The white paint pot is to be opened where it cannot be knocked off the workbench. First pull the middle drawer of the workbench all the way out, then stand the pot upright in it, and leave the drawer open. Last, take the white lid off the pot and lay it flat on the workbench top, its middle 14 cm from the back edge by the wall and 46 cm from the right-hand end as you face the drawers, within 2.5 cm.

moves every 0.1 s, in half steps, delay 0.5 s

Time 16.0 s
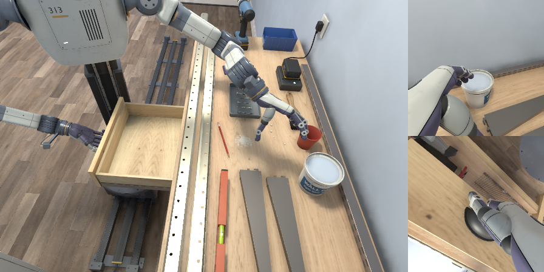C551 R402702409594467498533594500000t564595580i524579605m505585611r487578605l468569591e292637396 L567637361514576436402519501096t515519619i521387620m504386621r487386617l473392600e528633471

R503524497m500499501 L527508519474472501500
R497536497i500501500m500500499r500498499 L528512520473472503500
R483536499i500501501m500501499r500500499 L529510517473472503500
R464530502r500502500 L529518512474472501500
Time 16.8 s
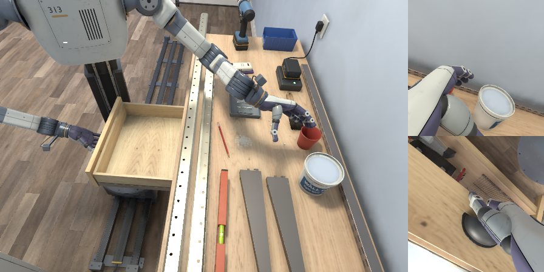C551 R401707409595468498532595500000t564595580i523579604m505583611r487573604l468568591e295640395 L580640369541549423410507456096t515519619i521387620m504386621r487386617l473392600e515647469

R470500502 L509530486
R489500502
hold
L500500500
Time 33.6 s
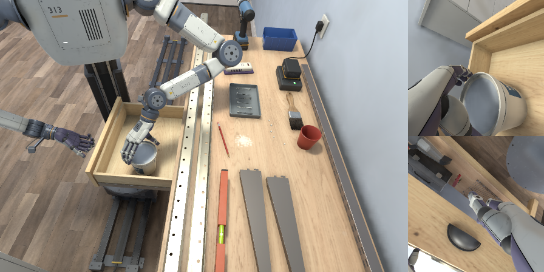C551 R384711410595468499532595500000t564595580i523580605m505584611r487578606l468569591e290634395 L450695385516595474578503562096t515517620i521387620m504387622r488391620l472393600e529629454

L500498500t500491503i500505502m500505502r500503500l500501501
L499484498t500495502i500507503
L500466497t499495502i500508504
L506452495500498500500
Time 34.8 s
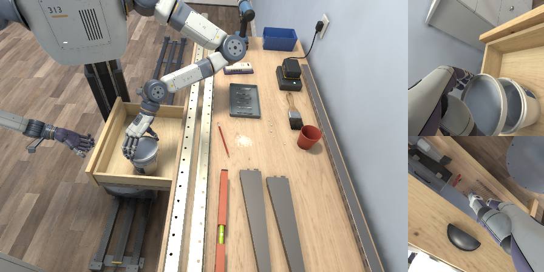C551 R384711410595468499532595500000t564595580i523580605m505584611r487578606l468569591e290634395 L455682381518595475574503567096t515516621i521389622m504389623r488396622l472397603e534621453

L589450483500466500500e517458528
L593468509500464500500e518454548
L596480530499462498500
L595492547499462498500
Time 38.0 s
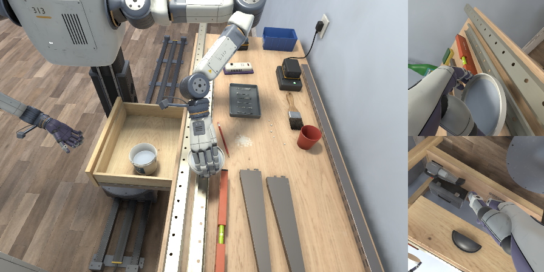C551 R367711414589468467530595489000t564595580i523580605m505584611r487578606l468569591e274634431 L507658351530595494508503600096t515515621i521389621m504389623r488396622l472397603e540582441

hold
hold
L528500494500494500500
L559502490500488500500
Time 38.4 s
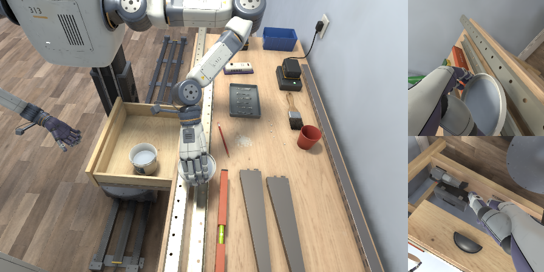C551 R366711415588468465530595488000t564595580i523580605m505584611r487578606l468569591e273634435 L504658348530595493511504599096t515515621i521389621m504389623r488396622l472397603e539582437

L587504485500484500500t499494501i500506502
L602506481500482500500
L613504478500478500500
L611504477500478500500
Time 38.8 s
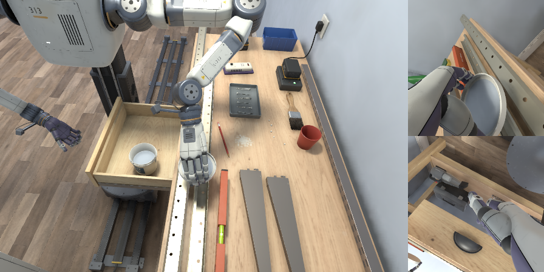C551 R366711414588468465530595489000t564595580i523580605m505584611r487578606l468569591e273634434 L505658347530595494509504599096t515515621i521389621m504389623r488396622l472397603e539581437

L611504477498478499500
L612506480498478499500
L612506480500478500500
L610504479500478500500
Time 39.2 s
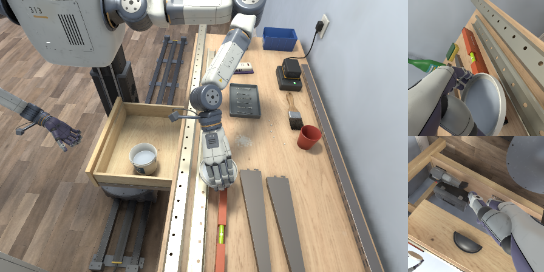C551 R366711414588468465530595489000t564595580i523580605m505584611r487578606l468569591e273634435 L526659344531595498496503600096t515515621i521388621m504388623r488396622l472397603e539579439

L613504478498478499500
L610504479498480499500
L612504480500478500500
L612504480501478498500
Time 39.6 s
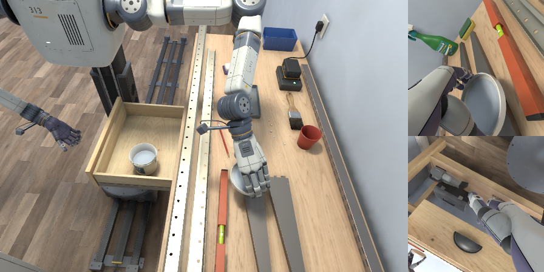C551 R366711415588468465530595489000t564595580i523580605m505584611r487578606l468569591e273634435 L549660339530595503480503598096t515515621i521388621m504388623r488396622l472397603e539581437

L613504478499478497500
L610506476499480497500
L601516480498480499500
L584530483498484499500e474544425
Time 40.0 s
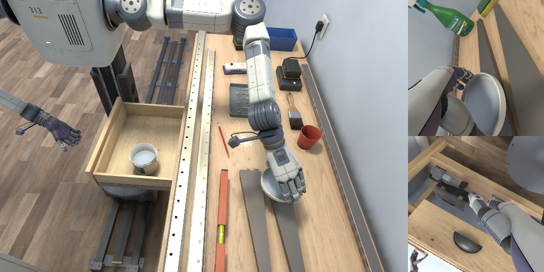C551 R366711415588468465530595489000t564595580i523580605m505584611r487578606l468569591e273634435 L572661335529595507465503594096t515515621i521388621m504388623r488396622l472397603e539587431

L550550490501490498500
L522560493
L505558498
L500544500
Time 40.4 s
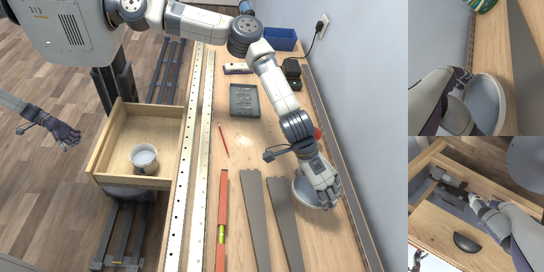C551 R366711415588468465530595489000t564595580i523580605m505584611r487578606l468569591e273634435 L595663331528595511452504587096t515515621i521388621m504388623r488396622l472397603e536597419

L500532500
L500524500
L498514499
hold
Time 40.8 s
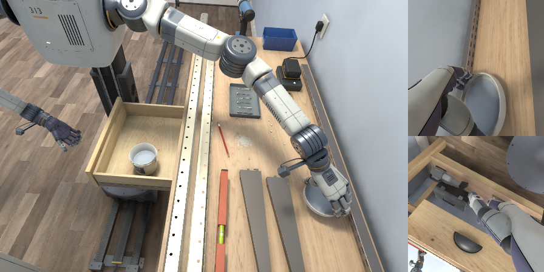C551 R366711414588468465530595489000t564595580i523580605m505584611r487578606l468569591e273634435 L602674330527595513448503585096t515515621i521388621m504388623r488396622l472397603e531604409

hold
hold
Lt498496501i499505502m500504501
Lt500499501i500502501m500501501
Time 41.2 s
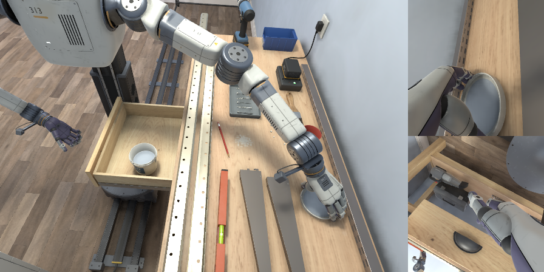C551 R366711414588468465530595489000t564595580i523580605m505584611r487578606l468569591e273634435 L602679330528595513448503585096t515515621i521388621m504388623r488396622l472397603e529607407

Lt500501499i500499499m500499499r500499500l500499499
Lt501503498i500497498m500497498r500496499l500497498
Lt501504497i500495496m500495496r500494498l500494496
Lt500510495i500492494m500492494r500486492l500490493
Lt500508496i500494496m500494496l500491493
Li500497498m500497498l500492494
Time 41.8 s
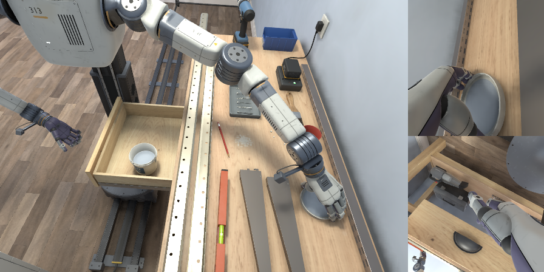C551 R366711414588468465530595489000t564595580i523580605m505584611r487578606l468569591e273634435 L602679330528595513448503585096t514516621i521388621m504387623r488396622l472397603e529607406

L500496500t501501499r500496497
L500480500
L499460502
L494446512
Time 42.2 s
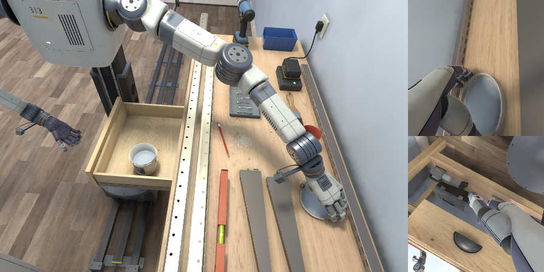C551 R366711414588468465530595489000t564595580i523580605m505584611r487578606l468569591e273634435 L602679330528595513448504585096t514523617i521381616m504381618r488385617l472389597e529607407

L484442526t500501500
L474442545
L464442560
L458442571
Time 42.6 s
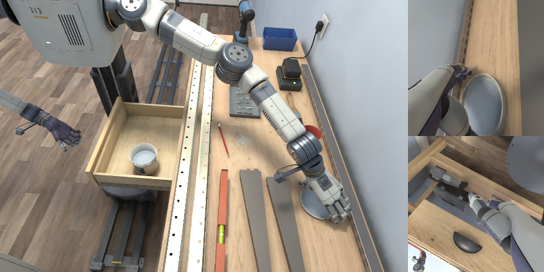C551 R366711414588468465530595489000t564595580i523580605m505584611r487578606l468569591e273634435 L602677330528595513448504585096t515526615i521380615m504379617r488379613l472384593e531605409

L456442572
L457442570
L459446565
L468456553
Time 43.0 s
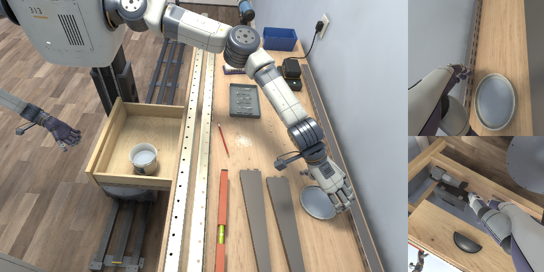C551 R366711414588468465530595489000t564595580i523580605m505584611r487578606l468569591e273634435 L598665336528595513448504585096t515526615i521380615m504379617r488379613l472383593e537593424

L475470539
L487486520
hold
hold
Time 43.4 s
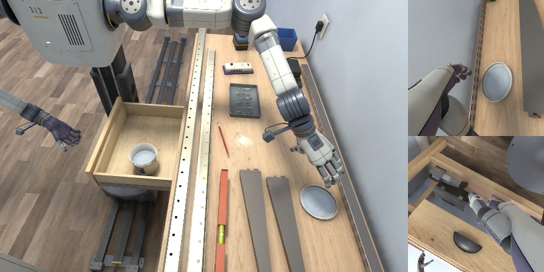C551 R366711415588468465530595489000t564595580i523580605m505584611r487578606l468569591e273634435 L589652351529595513448504585096t515526615i521380615m504379617r488379613l472383593e539577441

L501500498
hold
hold
hold
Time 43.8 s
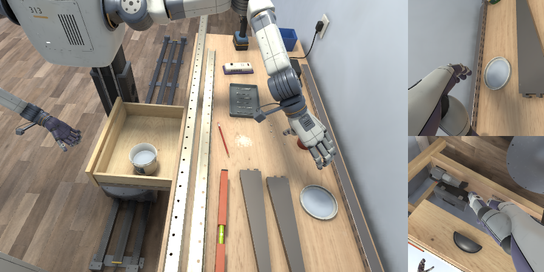C551 R366711415588468465530595488000t564595580i523580605m505584611r487578606l468569591e273634435 L585647358528595513448504585096t515526615i521380615m504379617r488379613l472383593e538571447

L500498500
Le501506503
hold
hold
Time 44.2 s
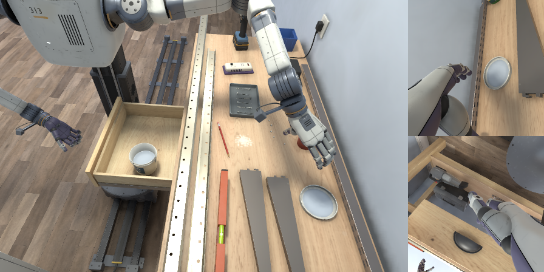C551 R366711415588468465530595489000t564595580i523580605m505584611r487578606l468569591e273634435 L585647358528595513448504585096t515526615i521380615m504379617r488379613l472383593e538571447

L500502500
hold
hold
hold
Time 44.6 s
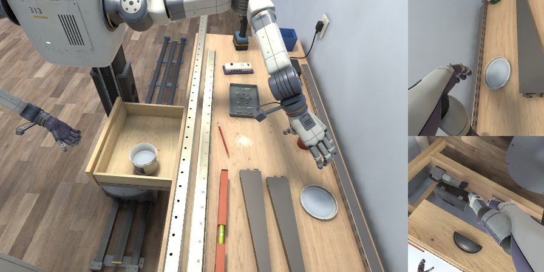C551 R366711414588468465530595489000t564595580i523580605m505584611r487578606l468569591e273634435 L585646358528595513448504585096t515526615i521380615m504379617r488379613l472383593e538572447

hold
hold
hold
hold
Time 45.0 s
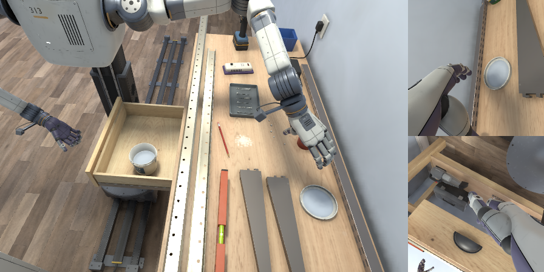C551 R366711414588468465530595489000t564595580i523580605m505584611r487578606l468569591e273634435 L585647358528595513448504585096t515526615i521380615m504379617r488379613l472383593e538572447

hold
hold
hold
hold
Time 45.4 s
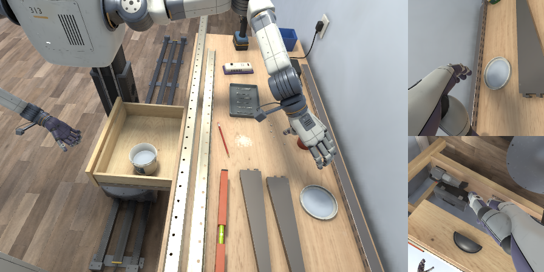C551 R366711415588468465530595489000t564595580i523580605m505584611r487578606l468569591e273634435 L585647358528595513448504585096t515526615i521380615m504379617r488379613l472383593e538572447

done
